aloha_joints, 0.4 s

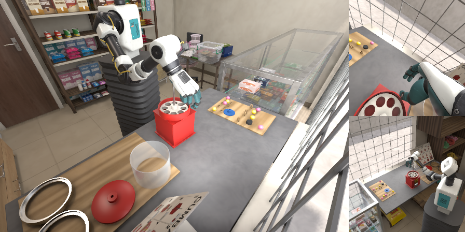R joints 46 26 82 24 -96 17, 590 -402 239, -5 20 -98, 95 -29 -11, 33, tips 15 23 124, 24 71 125, 6 71 125, -10 40 66, -22 39 60. Torso joints 432. Base. Camera 772 -912 584, -35 71 -61, 91 42 -3
[0.800, 0.447, 1.423, 0.415, -1.670, 0.290, 0.35, 0.015, 0.023, 0.124, 0.024, 0.071, 0.125, 0.006, 0.071, 0.125, -0.010, 0.040, 0.066, -0.022, 0.039, 0.060, 0.432, 0.000, 0.000, 0.000]

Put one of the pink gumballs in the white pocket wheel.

[0.799, 0.447, 1.426, 0.414, -1.673, 0.291, 0.35, 0.015, 0.023, 0.124, 0.024, 0.071, 0.125, 0.006, 0.071, 0.125, -0.010, 0.040, 0.066, -0.021, 0.039, 0.060, 0.432, 0.075, 0.022, 0.162]
